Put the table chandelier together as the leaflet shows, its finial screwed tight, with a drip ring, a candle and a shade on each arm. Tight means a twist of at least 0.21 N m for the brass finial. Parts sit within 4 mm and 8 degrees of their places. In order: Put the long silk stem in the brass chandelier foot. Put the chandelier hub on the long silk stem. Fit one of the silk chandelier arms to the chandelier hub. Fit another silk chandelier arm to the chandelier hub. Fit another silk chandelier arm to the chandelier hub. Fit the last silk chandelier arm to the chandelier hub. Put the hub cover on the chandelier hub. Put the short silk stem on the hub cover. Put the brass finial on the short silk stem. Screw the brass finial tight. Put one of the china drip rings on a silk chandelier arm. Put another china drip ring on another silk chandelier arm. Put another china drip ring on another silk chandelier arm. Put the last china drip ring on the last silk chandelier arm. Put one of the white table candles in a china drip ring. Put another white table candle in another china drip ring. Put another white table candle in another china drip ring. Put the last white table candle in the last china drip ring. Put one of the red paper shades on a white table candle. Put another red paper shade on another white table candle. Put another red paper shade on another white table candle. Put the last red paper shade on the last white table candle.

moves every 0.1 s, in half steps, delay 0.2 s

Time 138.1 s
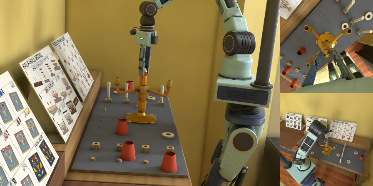C515 R510591697500600501543499590029e583477718

hold
R499500498500504500500
R499500498500522500500
R499500498498546501490
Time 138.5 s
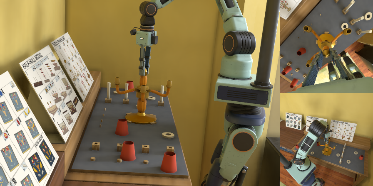C515 R510591697500600501544499590029e583477718

R499500498498574501500
R499500498498596501500
R499500498500604500500
R499500498500606500500
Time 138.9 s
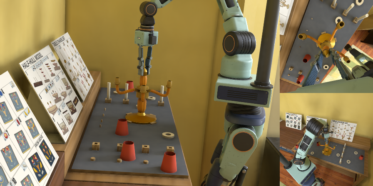C515 R510592697500600500588500547029e582473712

R499500498501606502500
R499500498501606502500
R498500497501606502500
R498500497501606502500
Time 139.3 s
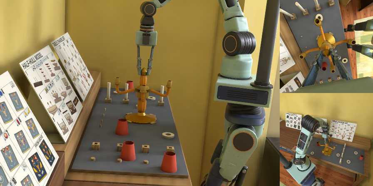C515 R510592697500600501598500478029e581470703

R499500498499606503500
R499500498499606503500e500494481
R499500498501608502500
R499500498501606502500
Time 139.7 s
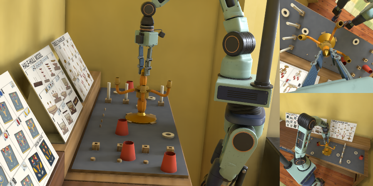C515 R510592697500600500551500414029e580469698

R499500498501606502500
R499500498501606502500
R499500498501606502500
R499500498501608502500
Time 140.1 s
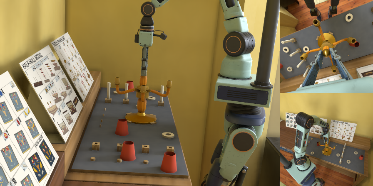C515 R510592697500600500474500404029e579468693

R499500498501606502500
R499500498501606502500
R499500498501606502500
R499500498499606503500
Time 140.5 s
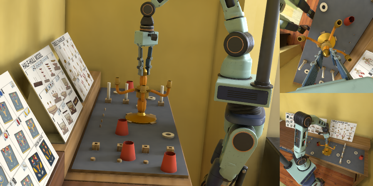C515 R510592697500600501412500453029e578467689

R499500498498606501500
R499500498498606501500e498500494
R499500498501606502500
R499500498501606502500
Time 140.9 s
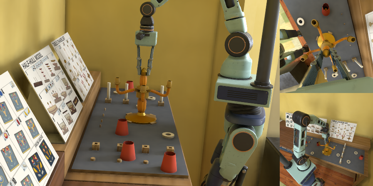C515 R510592697500600500405500532029e578467686

R499500498501608502500
R499500498499602503500
R499500498499582503500
R499500498501560502500
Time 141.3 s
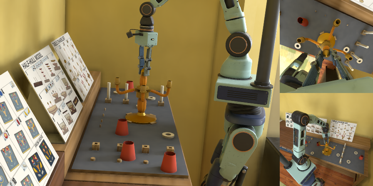C515 R510592697500600500456500590028e577467683

R499500498500532500500
R499500498500510500500
hold
hold
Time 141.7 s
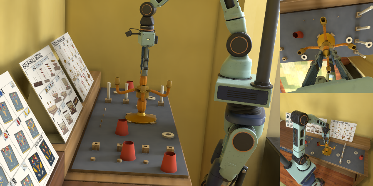C515 R510592697500600500484500599028e577467682

R501500497500500500513
hold
hold
R500500500
hold
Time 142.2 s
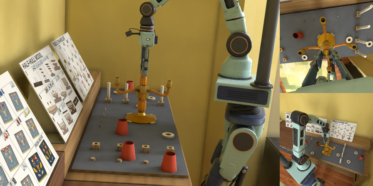C515 R510592697500600500485500599041e577467682

hold
R501500502500486500500
R501500502500466500500
R500500500500440500500
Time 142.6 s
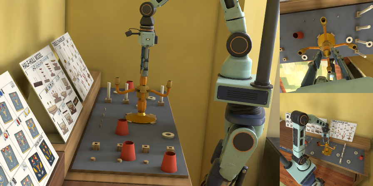C515 R510592697500600500480500598042e577467682

R500500500500414500500
R500500500500398500500
R500500500502394499500
R500500500502394499500e503502519
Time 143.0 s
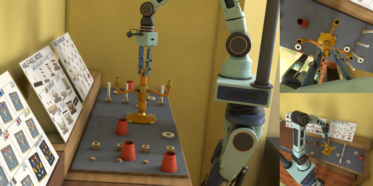C515 R510592697499600500428499569042e577467684

R500500500499394498500
R499500503499396498500
R500500500500394500500
R501500497500394500500
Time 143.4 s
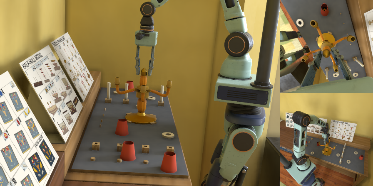C515 R510592697500600501400500496042e578467688

R500500500500394500500
R500500500501394497500
R500500500501394497500
R500500500500396500500
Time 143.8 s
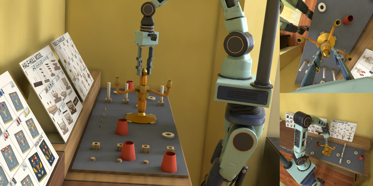C515 R510592697500600501434500424042e579467691

R501500502500394500500e506504525
R501500502499394498500
R498500501499394498500
R499502498500394500500
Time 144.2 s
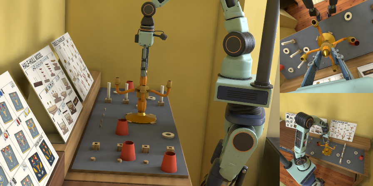C515 R510592697500600500509500400042e580468695

R500500500500394500500
R501500502502394499500
R500500500502394499500
R501500497500394500500e504510533
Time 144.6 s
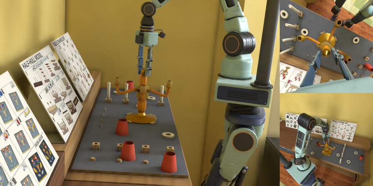C515 R510592697500600501579501438042e580469700

R500500500499394498500
R499502503499394498500
R498500501500396500500
R502500499500394500500
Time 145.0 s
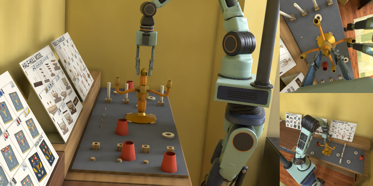C515 R510592697500600500599500514042e581472707

R502500499500394500500
R498500501500408500500
R500500500500428500500e502520537
R500500500500456500500
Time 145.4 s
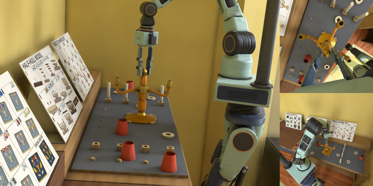C515 R510592697500600500561500579042e582475715

R500502500500482500500
R499500498500496500500
hold
R500500500
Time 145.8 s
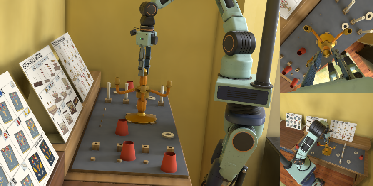C515 R510592697499600500543500590042e582477719

R500500500500500500479
R500500500
hold
hold
hold
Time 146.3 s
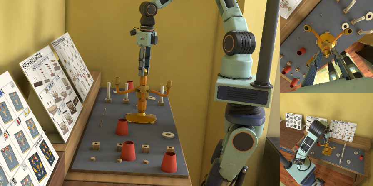C515 R510592697500600501543500590030e582477718

hold
R499500498500504500500
R499500498500524500500
R499500498500546500500
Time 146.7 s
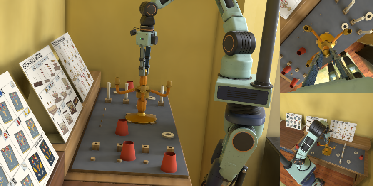C515 R510592697500600501543500590029e582477718

R499500498500574500500
R499500498500594500500
R499500498498604501500
R499500498501608502500
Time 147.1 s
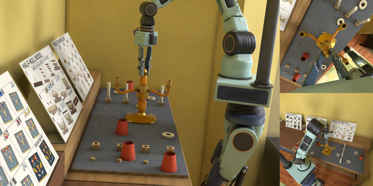C515 R510592697500600501577500564029e582474712

R499500498501606502500
R498500497501606502500
R498500497499604503500
R498500497499606503500
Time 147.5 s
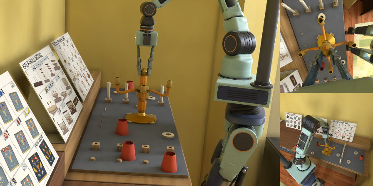C515 R510592697500600501599500489029e580470703

R498500497499608503500
R498500497501608502500
R498500497501606502500e498496482
R499500498501606502500
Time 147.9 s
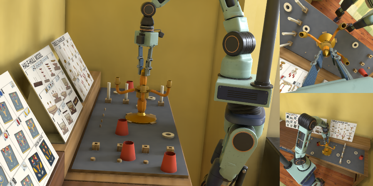C515 R510592697500600500561500421029e580469697

R499500498499606503500
R499500498499606503500
R498500497501606502500
R498500497500606500500
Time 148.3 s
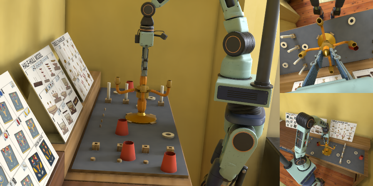C515 R510592697500600500485500401029e579468693

R499500498500606500500
R499500498501606502500
R499500498501606502500
R499500498499606503500
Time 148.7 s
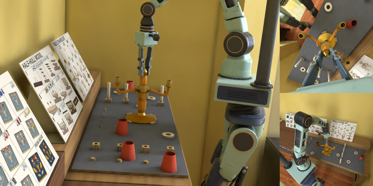C515 R510592697500600501418500442029e578467689

R499500498498606501500
R499500498498606501500
R500500500501608502500
R500500500501604502490e499498491
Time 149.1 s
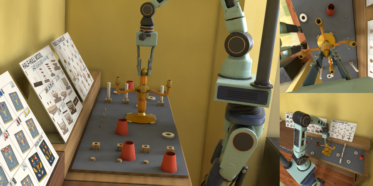C515 R510592697500600500402500518029e577467686

R500500500500588500500
R501500502500562500500
R502498499500536500500
hold
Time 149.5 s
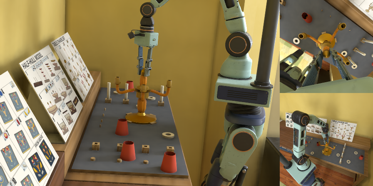C515 R510592697500600501439499579029e577467684

hold
hold
hold
R502498499500524500500
R502498499500544500500
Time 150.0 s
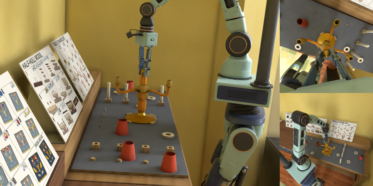C515 R510592697500600501443499582029e577467684

R501498497500534500500
hold
hold
R502498499500524500500
